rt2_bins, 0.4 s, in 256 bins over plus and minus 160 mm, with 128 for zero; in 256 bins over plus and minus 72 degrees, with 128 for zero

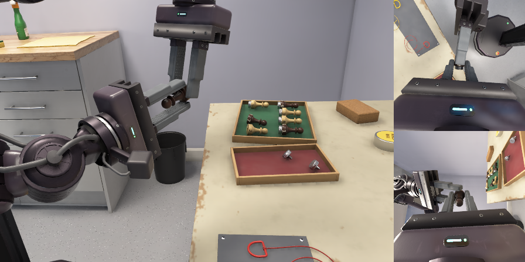R 446 284 193, -5 99 14, 6 15 -99, 26. L 443 298 201, 4 -29 -96, -99 -13 0, 26. Camera 803 -10 350, -67 61 -43, 69 72 -5

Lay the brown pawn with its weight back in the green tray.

0 128 128 128 129 127 128 168 128 128 128 128 128 128 255
